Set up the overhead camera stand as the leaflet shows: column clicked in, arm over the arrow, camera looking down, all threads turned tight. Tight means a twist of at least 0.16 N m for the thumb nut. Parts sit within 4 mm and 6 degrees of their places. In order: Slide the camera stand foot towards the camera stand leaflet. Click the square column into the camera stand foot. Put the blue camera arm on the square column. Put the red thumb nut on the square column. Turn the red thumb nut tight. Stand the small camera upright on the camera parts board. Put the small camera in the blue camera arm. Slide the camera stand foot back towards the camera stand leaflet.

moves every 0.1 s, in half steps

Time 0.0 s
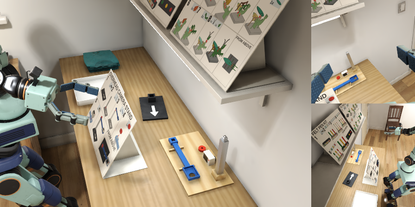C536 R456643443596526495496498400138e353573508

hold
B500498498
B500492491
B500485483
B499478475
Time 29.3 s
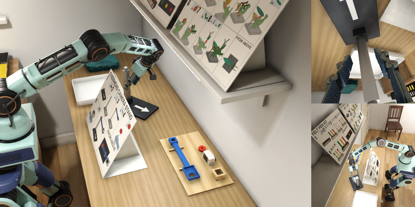C536 R472724604459586531441501419051e445634523

R556478436495518479500
R552490432494524475500
R548500433493526472500
R547502427488524474500
R548500421486524475500
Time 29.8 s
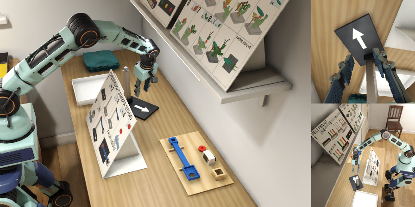C536 R486722584488595530426512433046e440615511

R549498415482526477500
R552500409480526476500
R554504410479528480500
R556510408479534482500
R556514412480538484500
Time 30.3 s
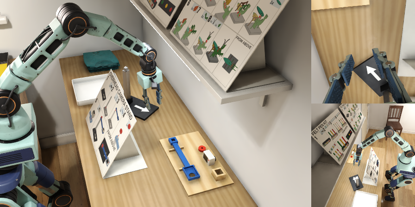C536 R500724559512598512413517454046e432605511

R556518412482540485500
R558520412480536486500
R558520412478530488500e501524539
R553518418470518495500
R548516421465506502500
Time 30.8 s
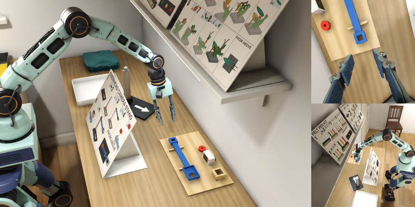C536 R515729536521597487405517474046e433610518

R544516430464498508500
R539518438464494510500
R532532443470494509500
R527544452478496508500
R518540465487498504500
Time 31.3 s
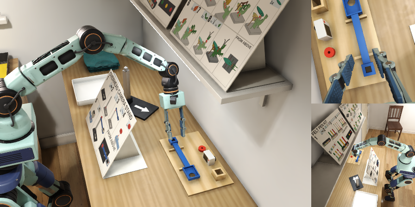C536 R525737520513592462405501468046e442628523

R507528481
R501512494
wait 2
R500500500
hold
R501508496
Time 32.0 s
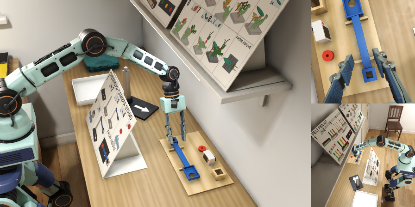C536 R525740519514591462405501468046e443631523

R501518494
R502532488502498502500
R505542485
R507540485
R504534487
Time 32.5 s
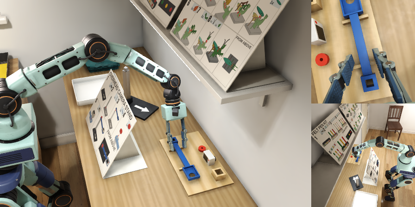C536 R526748515513592462406500467046e446636521

R502522490
R501516494
R500508498
hold
hold
R500498500500500500460
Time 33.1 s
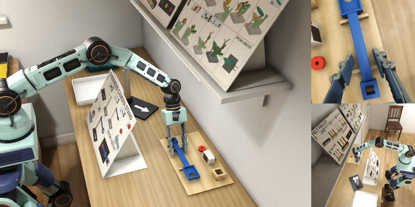C536 R526752514513592462406500467046e447638521

R500500500500500500460
R500500500500500500460
R500500500500500500460
hold
hold
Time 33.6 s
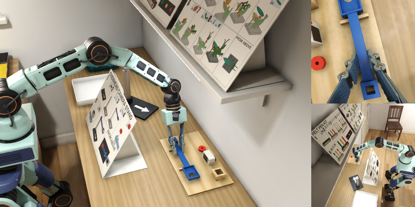C536 R526752514513592462406500467021e447638521

hold
hold
hold
hold
R500488500
R500472500
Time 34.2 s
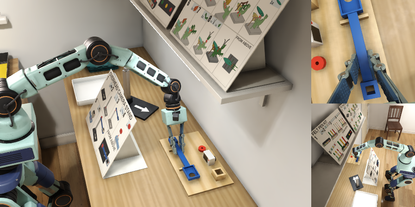C536 R526751514513592462406500467021e447637521

R497446504502500498500
R492424511505500497500
R479416529513498494500
R465420549524494490500
R457430562529492487500
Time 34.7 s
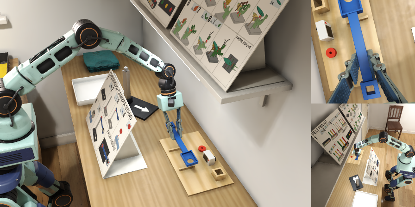C536 R522732520520594473407510465021e439617518

R451436571531490485500
R448442576528488489500
R448446580522484492500
R451450585515480493500
R451452587511478494500
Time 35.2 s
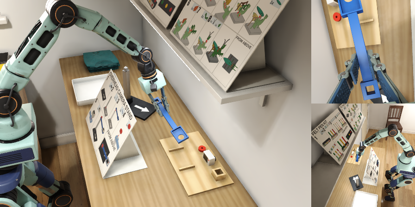C536 R508716541533594499414529457021e423597512

R451454587507476495500e454470506
R450456589505474495500
R452460591503474496500
R450462589498472498500
R450464589494472501500
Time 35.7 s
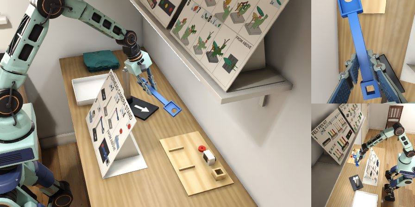C536 R495705566536593510429534439021e412591515

R448466591489472502500
R450466589481476503500
R452462589471482501500
R459462584465490500500
R465466575462494498500
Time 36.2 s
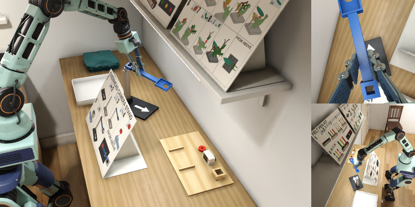C536 R481695590532595497441517421021e408596528

R471482562466496498500
R478500547472498499500
R487516526484500499500
R496524510494500499500
R500516500
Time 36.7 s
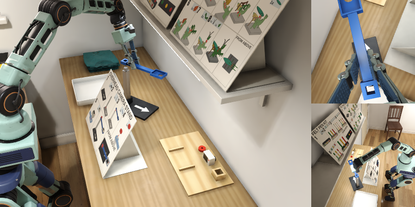C536 R476695601533592477443500418021e408610544

hold
R500500500
hold
hold
R500504500
R500510500
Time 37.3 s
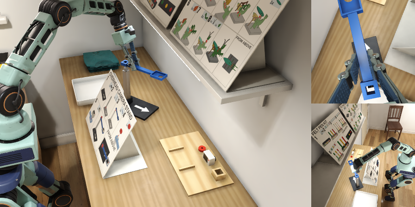C536 R476696600533592478443500418021e408610544

R500512500
R500510500
R500510500
R500510500
R500510500
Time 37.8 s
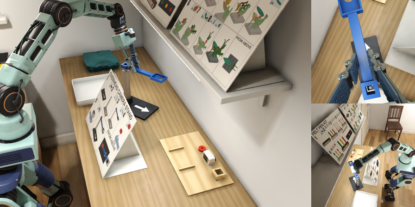C536 R476699601533592478443500418021e409611544

R500510500
R500510500
R500510500
R500508500
R500508500
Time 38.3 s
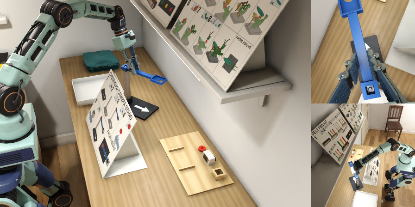C536 R476702601533592478443500418021e409612545

R500510500
R500510500
R500508500
hold
hold
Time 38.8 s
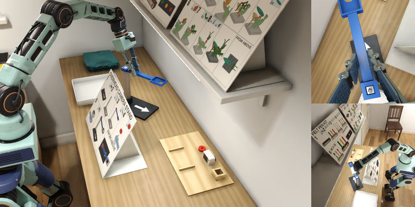C536 R476704601533592478443500418021e409613545

R500502500500500500525
hold
hold
hold
hold
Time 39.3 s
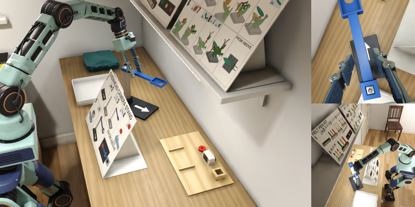C536 R476704601533592478443500418046e409613545

hold
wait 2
R495488503
R491474505500500500504
R488456498504496503500
R491448484509490508500
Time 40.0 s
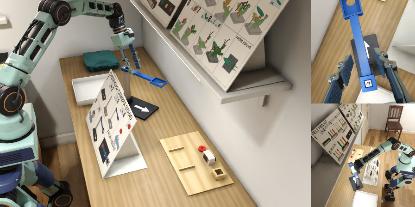C536 R474697601532593480445501416050e408610543

R503460460518482515500
R514480440523476518500
R521492426525474519500
R526496419526474517500e513446401
R535502413521476508500
